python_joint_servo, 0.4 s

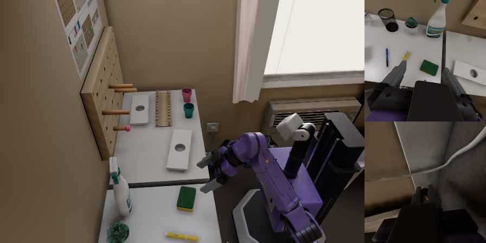R joints 52 34 17 59 -4 91 66, 348 -626 60, 48 -86 -20, -13 15 -98, 18. L joints 159 26 76 61 -29 -120 75, 490 185 953, 71 0 -71, 0 -100 0, 94. Torso joints 191. Base. Camera 586 750 1723, -4 -74 -67, -100 6 -2
right.servo_j([0.907, 0.597, 0.297, 1.029, -0.077, 1.583, 1.154])
right.gripper.move(0.018)
left.servo_j([2.772, 0.453, 1.320, 1.073, -0.503, -2.091, 1.304])
left.gripper.move(0.094)
torso.move(0.191)
base.move(0.000, 0.000, 0.000)

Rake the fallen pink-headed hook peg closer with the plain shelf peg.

right.servo_j([0.916, 0.599, 0.306, 1.044, -0.060, 1.575, 1.138])
right.gripper.move(0.000)
left.servo_j([2.772, 0.451, 1.320, 1.070, -0.503, -2.092, 1.304])
base.move(0.000, 0.000, 0.001)
